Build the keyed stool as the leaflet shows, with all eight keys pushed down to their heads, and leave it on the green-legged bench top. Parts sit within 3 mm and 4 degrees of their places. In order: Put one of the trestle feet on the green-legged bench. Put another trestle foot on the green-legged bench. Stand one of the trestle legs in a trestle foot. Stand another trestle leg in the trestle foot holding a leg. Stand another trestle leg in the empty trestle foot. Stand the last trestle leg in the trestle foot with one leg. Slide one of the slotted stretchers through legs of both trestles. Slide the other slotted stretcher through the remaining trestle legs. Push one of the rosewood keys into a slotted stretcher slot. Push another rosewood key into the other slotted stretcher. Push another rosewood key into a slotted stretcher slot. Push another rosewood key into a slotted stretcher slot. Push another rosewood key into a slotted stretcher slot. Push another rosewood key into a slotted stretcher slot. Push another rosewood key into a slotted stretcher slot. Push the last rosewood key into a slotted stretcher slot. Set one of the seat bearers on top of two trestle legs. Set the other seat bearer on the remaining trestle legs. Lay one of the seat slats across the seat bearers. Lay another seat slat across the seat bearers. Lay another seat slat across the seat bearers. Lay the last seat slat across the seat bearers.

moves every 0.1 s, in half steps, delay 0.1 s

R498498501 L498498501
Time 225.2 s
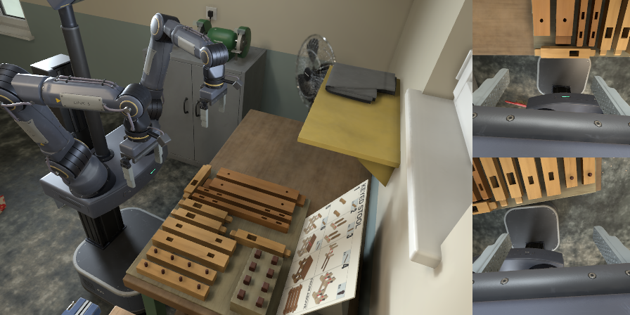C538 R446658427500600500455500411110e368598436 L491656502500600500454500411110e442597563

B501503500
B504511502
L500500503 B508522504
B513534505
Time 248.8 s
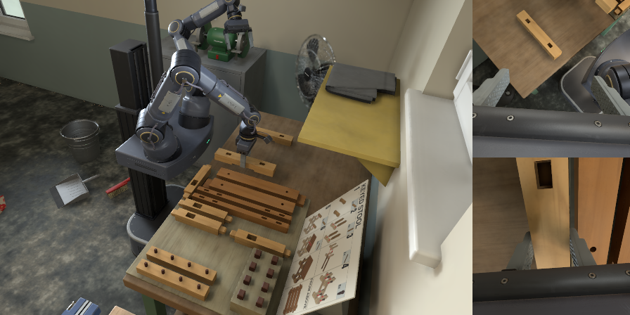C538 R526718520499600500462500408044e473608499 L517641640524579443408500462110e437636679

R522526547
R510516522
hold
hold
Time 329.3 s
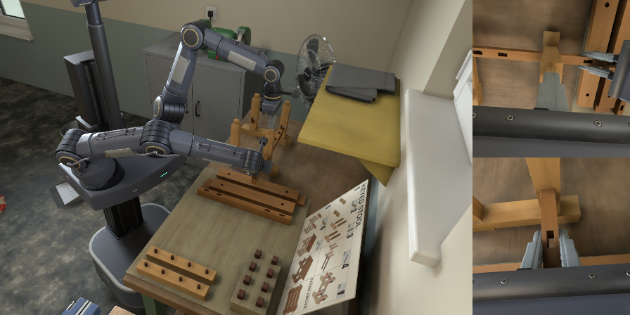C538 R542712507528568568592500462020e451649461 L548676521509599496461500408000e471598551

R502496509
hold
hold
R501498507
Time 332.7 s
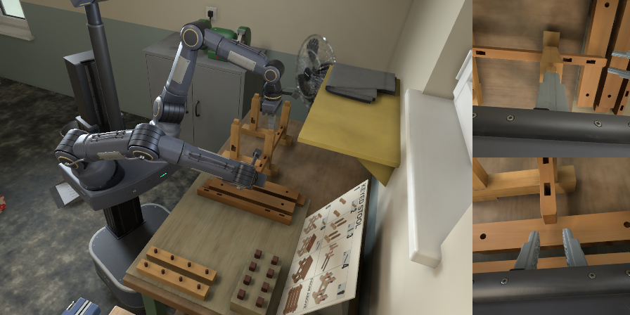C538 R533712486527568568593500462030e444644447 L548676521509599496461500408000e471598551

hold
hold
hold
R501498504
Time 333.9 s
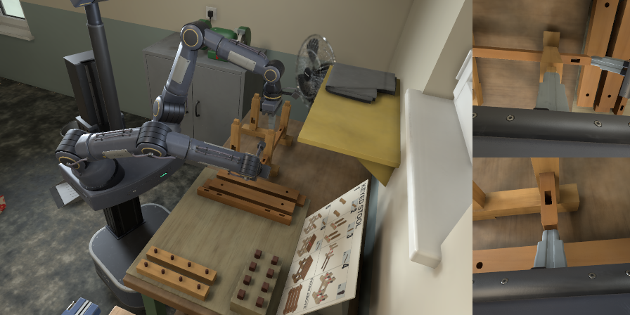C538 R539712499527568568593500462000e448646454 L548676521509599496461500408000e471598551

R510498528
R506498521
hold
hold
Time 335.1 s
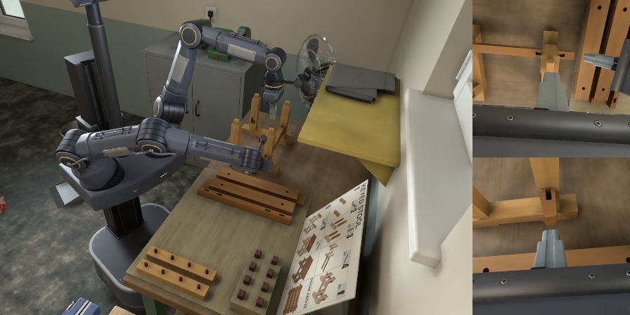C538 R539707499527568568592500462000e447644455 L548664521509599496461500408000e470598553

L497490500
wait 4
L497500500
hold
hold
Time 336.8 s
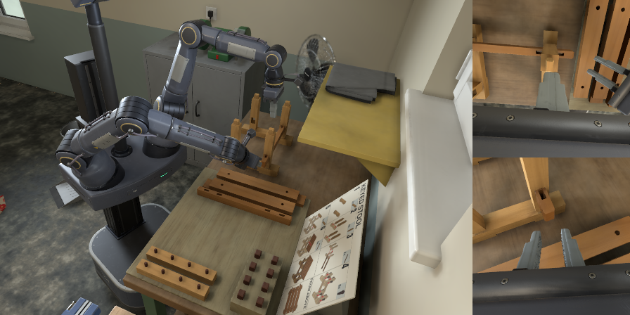C538 R532700496554568550572494431026e431621454 L547662521509600496461500408000e470598553

R466478483496538495500
R457488481496538498500
R444504478494538499500
R432516475494540502500
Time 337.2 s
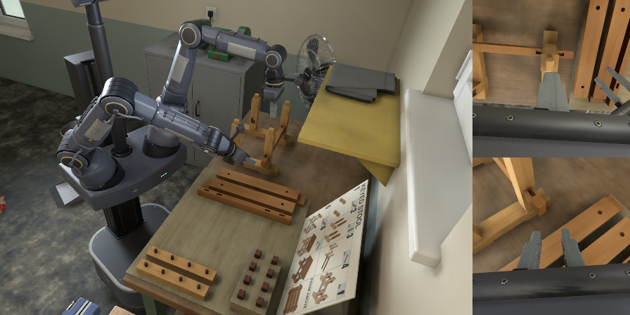C538 R525696492567568531551490414026e422611461 L547662521509600496461500408000e470598553

R419534470497540505500
R415544468498540507500
R426548465499540506500
R441540468501540502500e494494525
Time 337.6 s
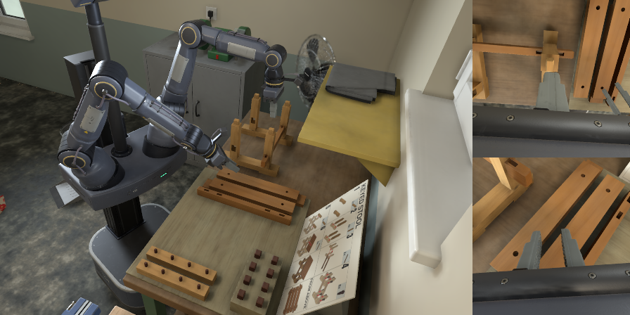C538 R510704486570570511525489404026e415605470 L547662521509600496461500408000e470598553

R461536467504540499500
R474530467506540498500
R485526471507538497500
R488522472507538497500
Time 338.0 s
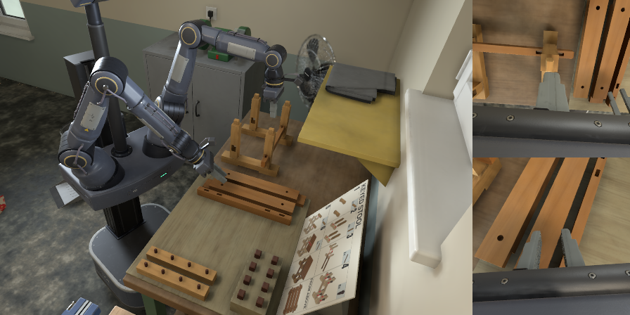C538 R502711479571570493497493400026e417606473 L548662521509600496461500408000e470598553

R492522471507538497500
R492520471506538495500
R491518476506532495500
R492512483505524496500
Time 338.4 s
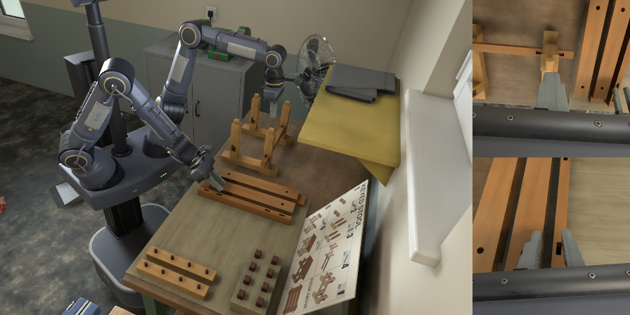C538 R501715473569568477470498405026e422608476 L547662521509599496461500408000e470598553

R495506491
R498502497500504500500
hold
R497498500
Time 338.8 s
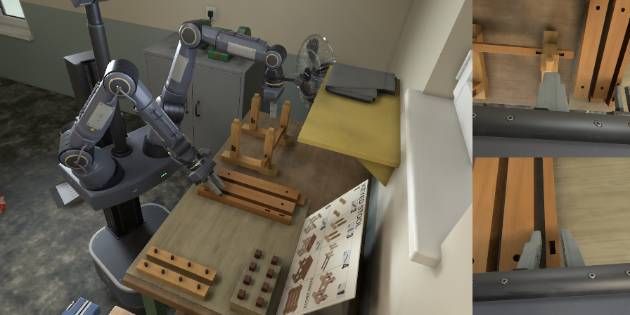C538 R501717472568568473463500407026e423609478 L547662521509599496461500408000e470598553

R497500500
R498516501502502499500
R498534501
R499538498
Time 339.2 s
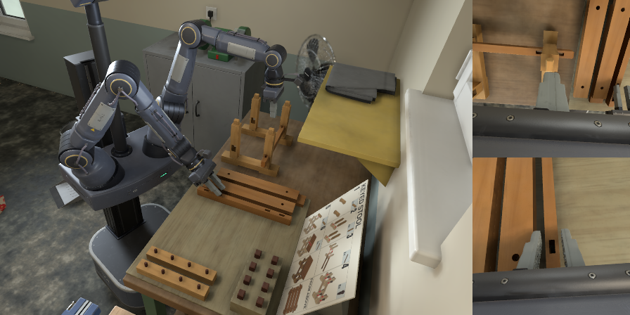C538 R501720472568568473462501407026e425611477 L547662521509599496461500408000e470598553

R496532495
R496530495
R496528498
R497516500
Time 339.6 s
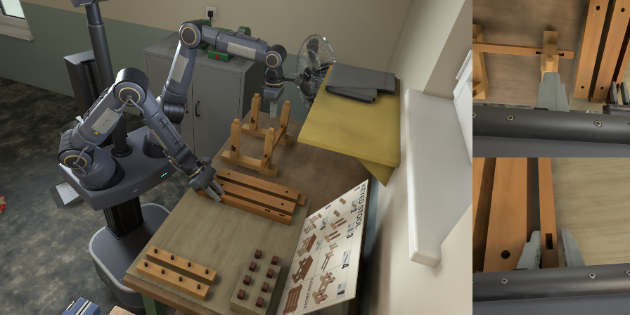C538 R501726471568568473462501408026e429615476 L547662521509599496461500408000e470598553

R497506500
hold
R497498500500500500474
hold
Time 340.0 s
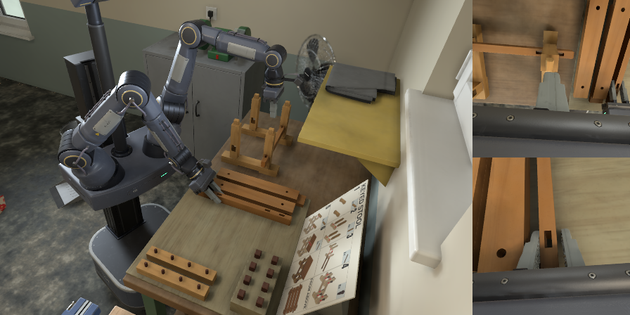C538 R500728471568568473462501407026e431616475 L547662521509599496461500408000e470598553

hold
hold
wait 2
R497470500 L463506514
R498438501 L428516529
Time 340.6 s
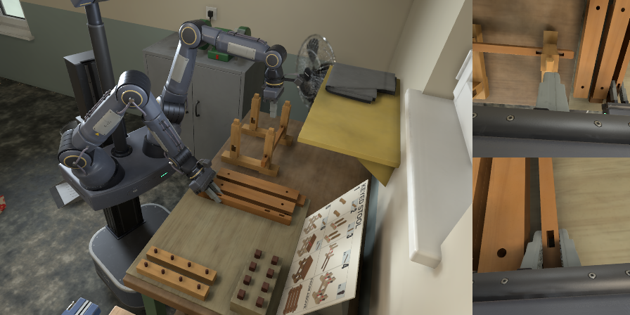C538 R500728471568568473462501407020e431616475 L547662521509599496461500408000e470598553

R499412506499492498500 L400522542
R501412507499482498500 L394524541
R503430507500472500500 L394524541
R505450509498466501500 L400524539
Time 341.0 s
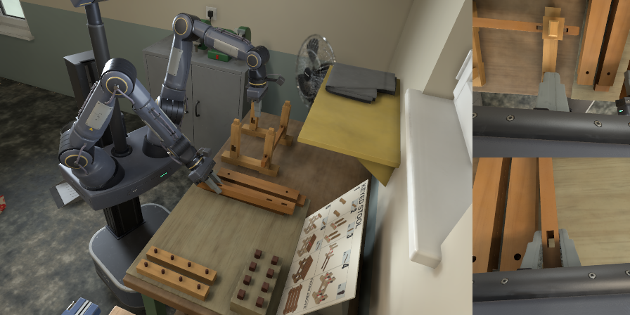C538 R501713472569569477468500405020e419607476 L530667528510599495461499408000e460598574

R504460512498462501500 L417520533
R503460513500460500500 L439514523e483530562
R503460513500462500500 L466504512503500500500
R502460512500462500500
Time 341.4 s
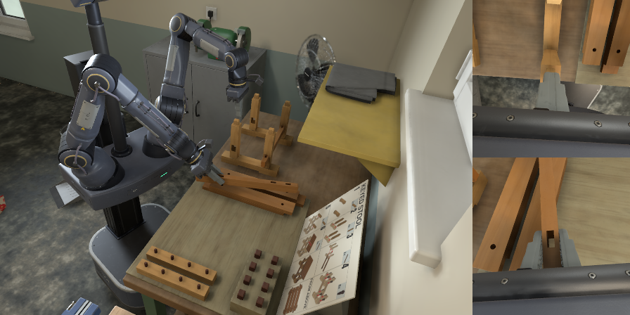C538 R502704475571570498497500400020e410602466 L513671535510599496461500408000e454606595

R500460513500460500500 L496498501
R497466505502462499500
R492470496503460500500
R483478485503462500500
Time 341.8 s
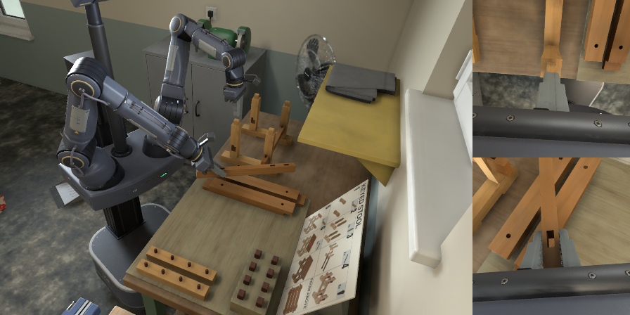C538 R502697477568571518525500403020e404603454 L513671535510599497461501408000e454606595

R475484469504462499500
R466494458506462498500
R460502447507462497500e471532416
R456510445507462497500e478532428
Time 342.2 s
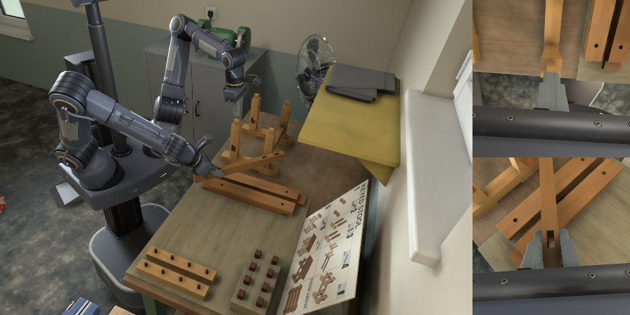C538 R497695470560570539552503414020e398607437 L513671535510599497461501408000e454606595

R458518454506462498500
R463526466503460498500
R469534484502460496500
R475540497499460496500
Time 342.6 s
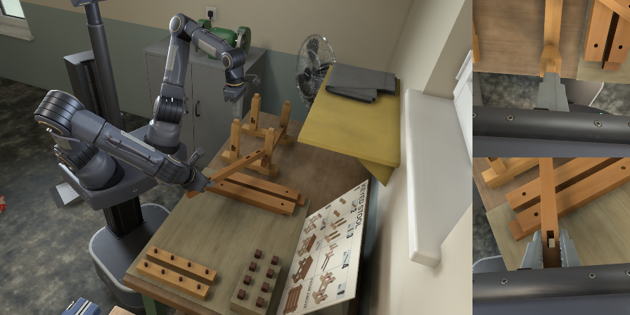C538 R489699462548568556573504432020e398614427 L512671535510599497461501408000e454606595

R478544510498462497500
R481546518498464497500
R485538517499470496500
R488530514499476496500
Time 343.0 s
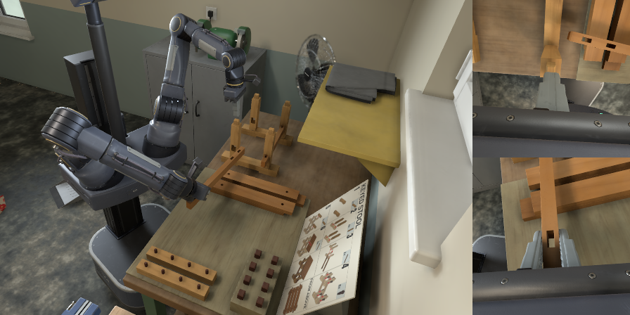C538 R485708464532568566589502454020e404622422 L512671535510599497461501408000e454606595

R492516509499486496500
hold
hold
hold
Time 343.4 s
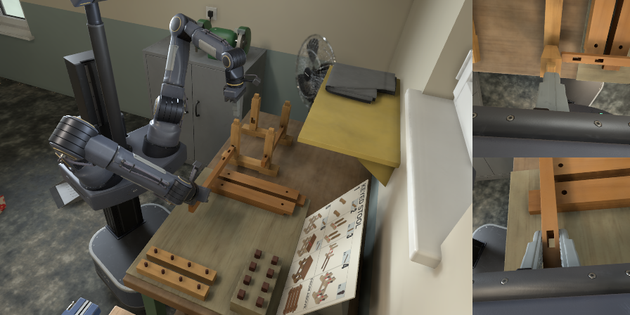C538 R484711465528568568593500463020e406624421 L513671535510599497461501408000e454606595

R500498503501502502500 L500514500
R501498504 L501526502497498500500
R501498504 L501528502
R500498503 L498520501
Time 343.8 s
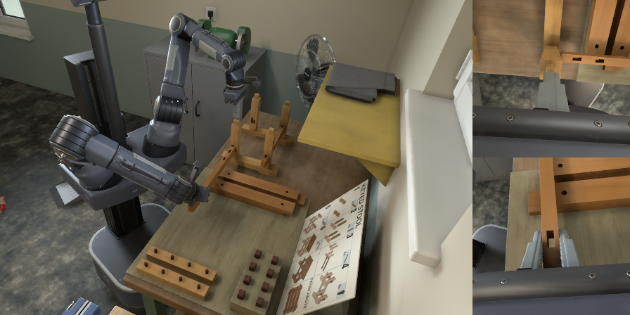C538 R484711466528568568592501462020e406623421 L513675535510599496462500408000e454606594

R502498509 L497512500
R506498513
R507498518
R507496518
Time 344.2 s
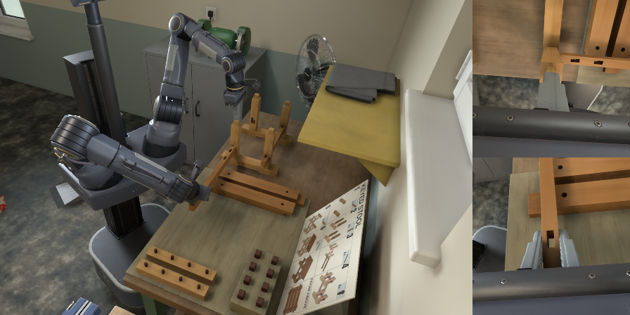C538 R485712468528568568592501462020e408624422 L513676535510599496462500407000e454605594

R507496518
R505498516
R503498510
hold
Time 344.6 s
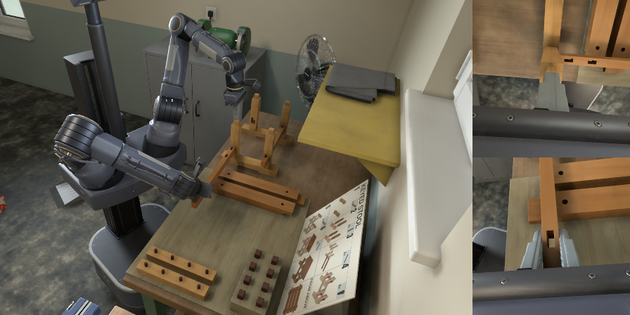C538 R486711471528568568592501462020e409624423 L513676535510599496462500407000e454605594

hold
hold
R507498522
R518498545
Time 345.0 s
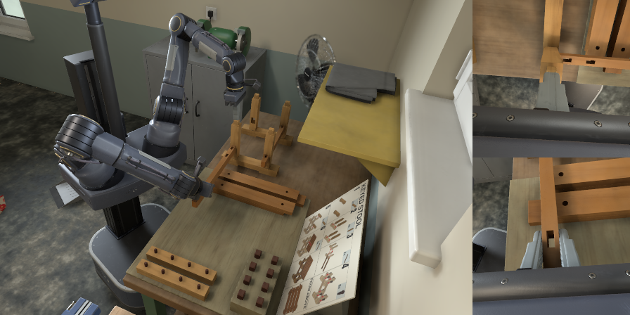C538 R487711472528568568592501462020e410624423 L513676535510599496462500407000e454605594

R524498562
R527498566
R525498567
R527498568
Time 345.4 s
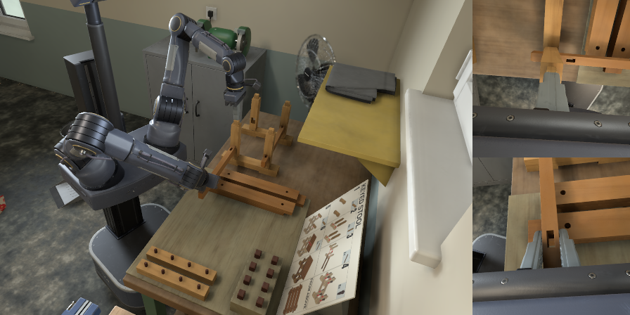C538 R492711485528568568592501462020e417624428 L513676535510599496462500407000e454605594

R527498568e536500538
R527496568e537500540
R527496568
R527496566
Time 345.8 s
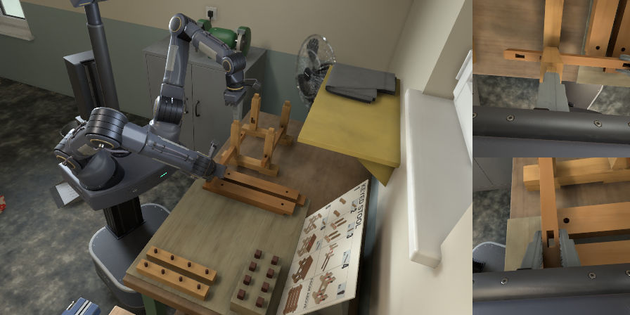C538 R497711498528568568592501462020e422624434 L513676535510599496462500407000e454606594

R527498568
R527498568
R525498567
R526498564
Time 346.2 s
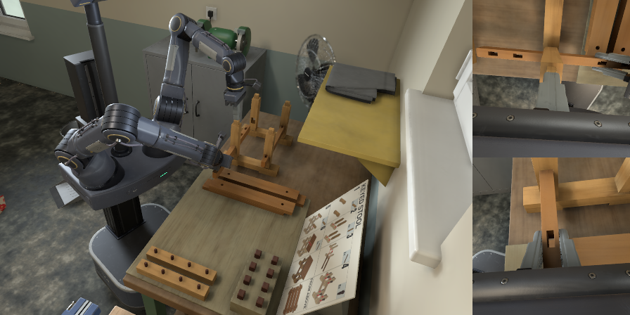C538 R503711512528568568592501462020e430625442 L513676535510599496462500407000e454605594

R523498558
R519498549
R510498528
hold
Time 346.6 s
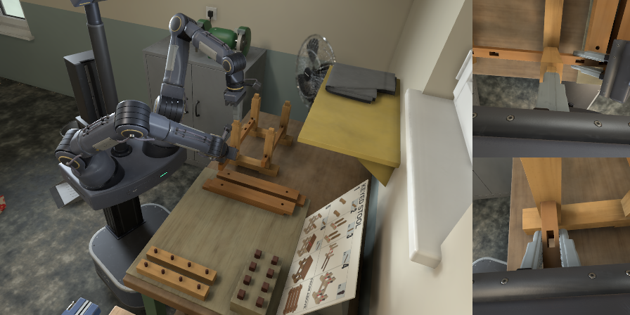C538 R508711523528568568592501462020e436627451 L513676535510599495462499407000e454605594

hold
hold
R501496507
R504496515
R507498518
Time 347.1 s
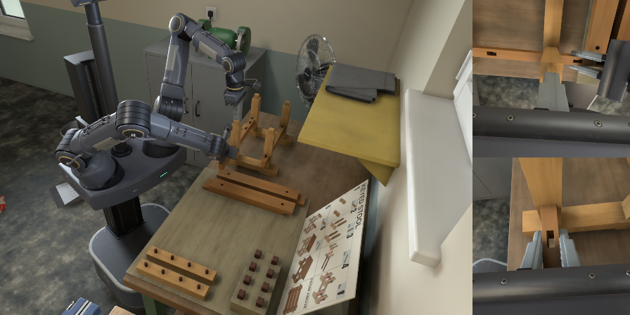C538 R508711524528568568592501462020e436627451 L513676535510599496462500407000e454605594

R507498518
R507498518
R507498518
hold
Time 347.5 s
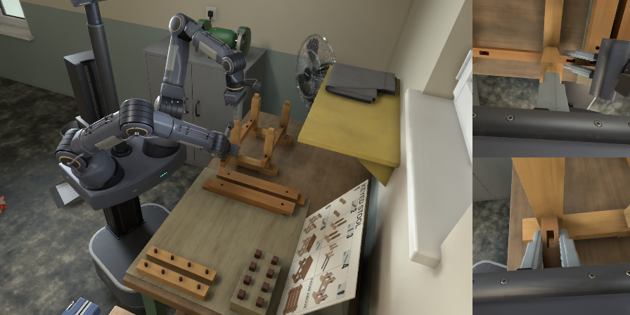C538 R510711528528568568592501462020e438628455 L513676535510599496462499407000e454605594

hold
R497498500
hold
R498498501500500500511
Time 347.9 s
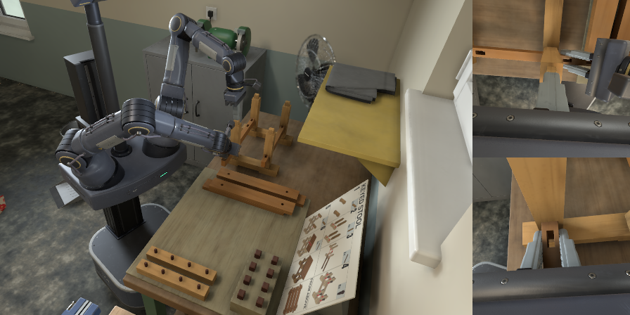C538 R510711529528568568592501462020e438628455 L513676535510599495462499407000e454605594

hold
hold
hold
R496500495
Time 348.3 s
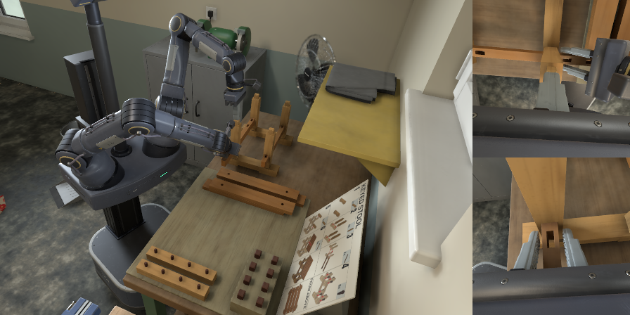C538 R510711529528568568592501462031e438628456 L513676535510599495462499407000e454605594

R490500478
R481500457
R472500433
R464502416e463488445
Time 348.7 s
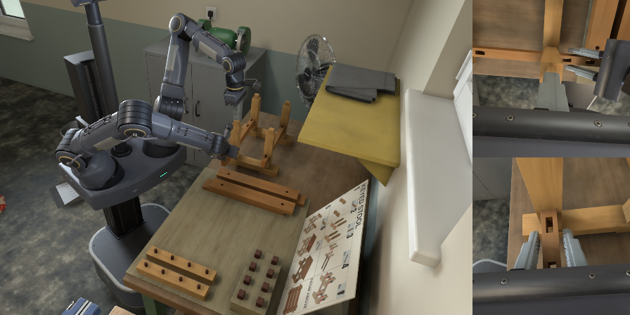C538 R508712523528568568592501462031e437628452 L513676535510599495462499407000e454605594

R462502410
R464502413
R469502430
R476502448
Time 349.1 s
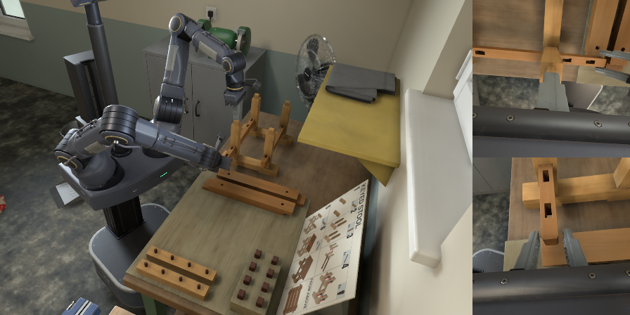C538 R501712506528568568592501462031e429626441 L513676535510599496462500407000e454606594

R487500474
hold
hold
R500498500500500500469
hold
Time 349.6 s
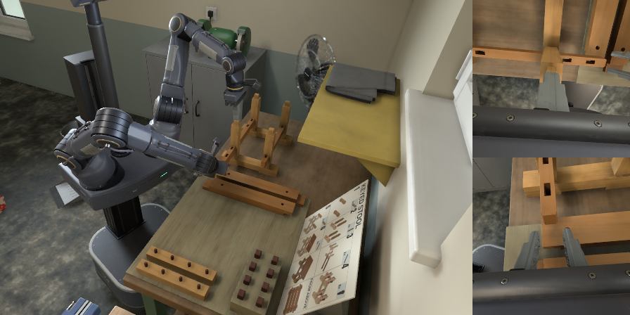C538 R499712501528568568592501462031e425625436 L513676535510599496462500407000e454606594

hold
hold
hold
hold
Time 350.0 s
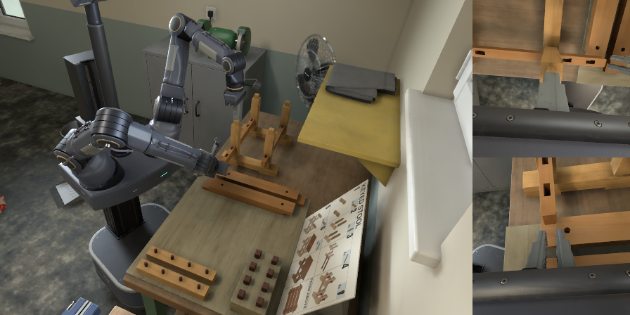C538 R499712501528568568592501462004e425625436 L513676535510599496462500407000e454606594

R500500503
R502500512
R507500522
R512498534
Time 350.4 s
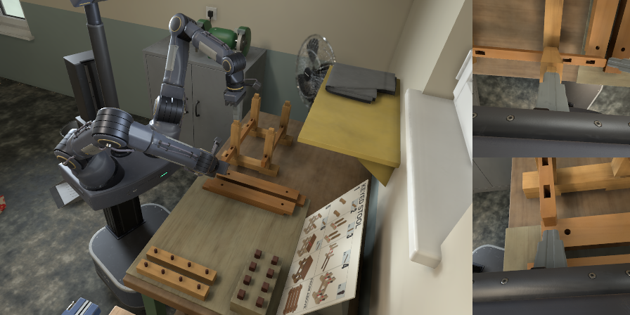C538 R499712502528568568592501462000e426625436 L513676535510599496462500407000e454606594

R514498540
R517498543
R517498543
R515500542
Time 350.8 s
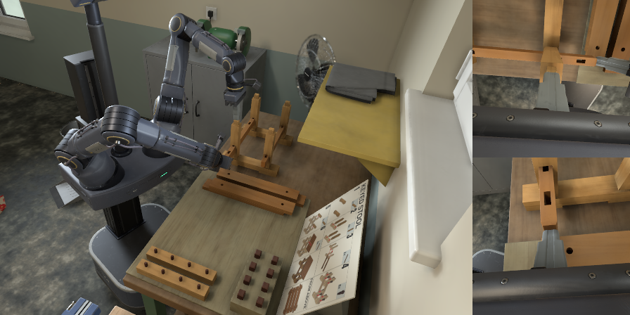C538 R503712510528568568592501462000e429626441 L513676535510599496462500407000e454606594

R514500540
R512498534
R510498525
hold
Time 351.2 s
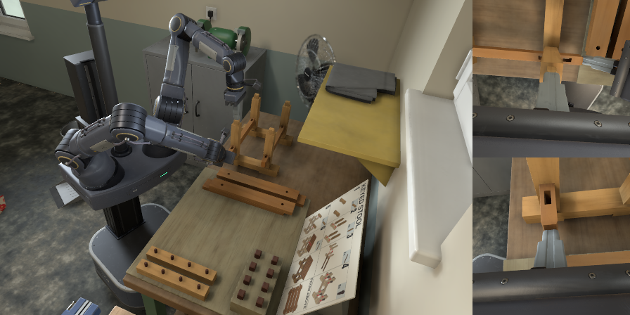C538 R506712517528568568592501462000e433627446 L513676535510599496462500407000e454606594

R501500507
hold
hold
R494488489 L497490500
R489476480 L497474500
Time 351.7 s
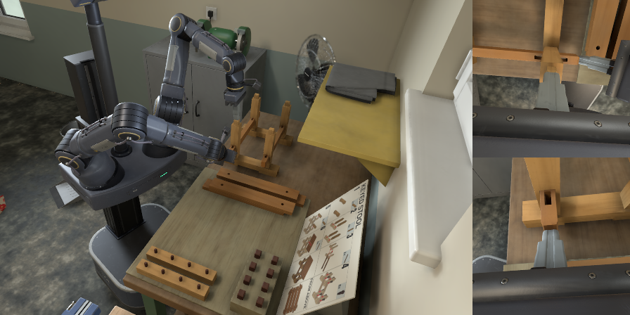C538 R506712518527568568592501462000e434627447 L513675536509599496462500407000e454606594

R487470474 L496472498
R487476477
R492484486 L497496500
R496494495
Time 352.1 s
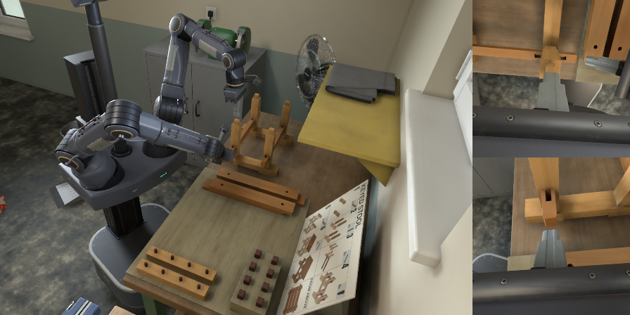C538 R504707514528568568592501462000e429624445 L513672535510599495462499407000e454606595

hold
hold
R497498500
R497490500e501488507 L497490500e503492500
R497476500e501472507 L497474500e503478500
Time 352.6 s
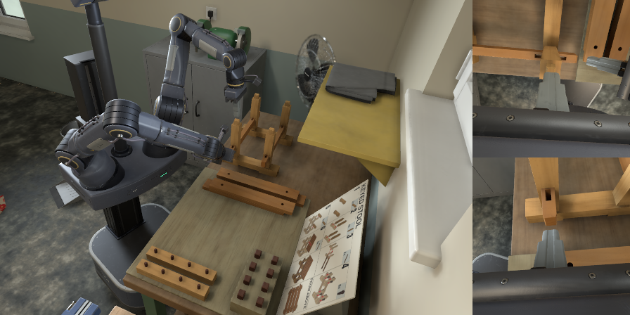C538 R504706514528568568592501462000e429623445 L513672535510599496462500407000e454606595

R497460500e500460503 L497458500e503462500
R497448500e498454501 L496448501e500456500
R497444500e496450501 L497446500e500454500
R497448500e498452501 L497448500e502454499
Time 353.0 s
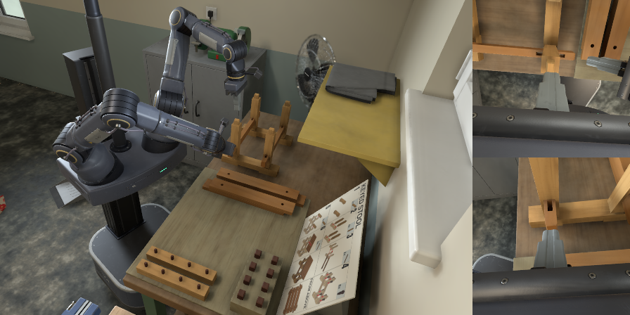C538 R504697514528568568592501462000e429613446 L513662535510599496462499407000e454598595

R497454500e500454500 L497452500e502454499
R497454500e500456500 L497454500e500454497
R497454500e500456500 L497454500e500454497
R497458500e502460499 L497458500e502456499
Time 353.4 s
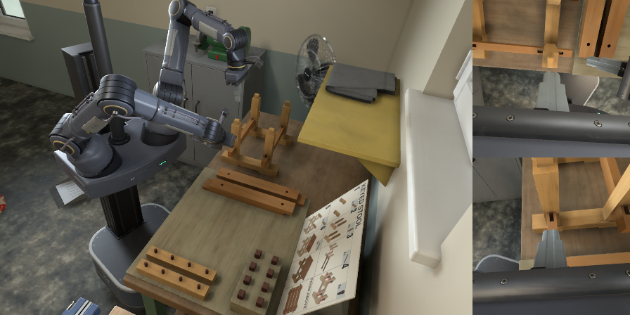C538 R504688514528568568592501462000e429606446 L513653535510599496462499407000e454591595

R497470500e506466498 L497470500e502456499
R497484500e506480498 L497484500e500470497
R497496500e504494499
Re500502500 L496498501
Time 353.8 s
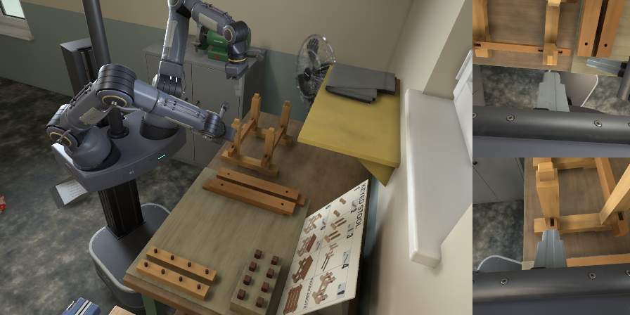C538 R504684514527568568592501462000e430599446 L513649535510599496462500407000e454582595

hold
hold
R497478500500500500530
R497456500
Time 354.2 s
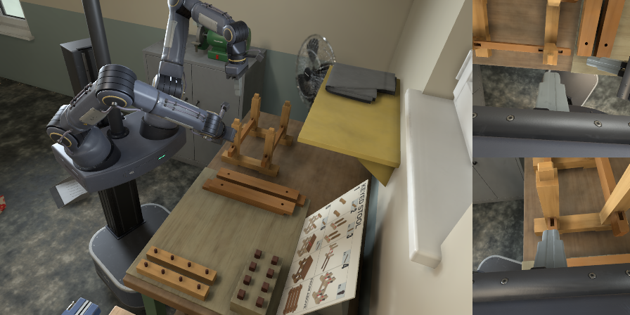C538 R504683514528568568592501462000e429599446 L513648535510599495462499407000e454583595

R497434500
R497428500
R497434500
R496452501
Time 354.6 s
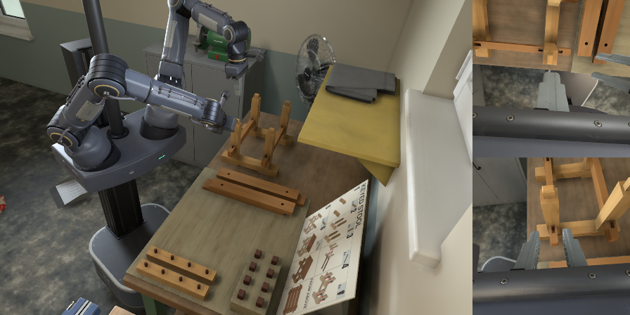C538 R504670514528568568592501462030e425594448 L513648535510599495462499407000e454583595

R498472501
hold
hold
hold
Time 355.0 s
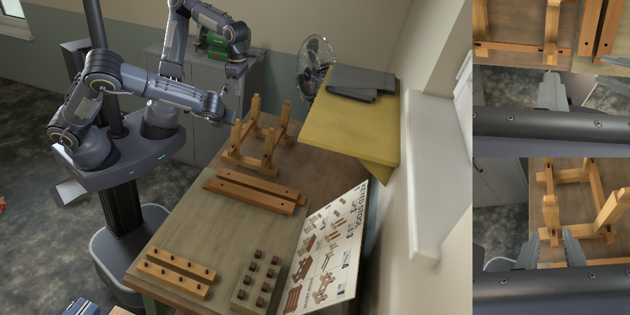C538 R504666514527568568592501462030e422591449 L513648535510599495462499407000e454583595

hold
B500501505
B501502515
B502503527
B502504538
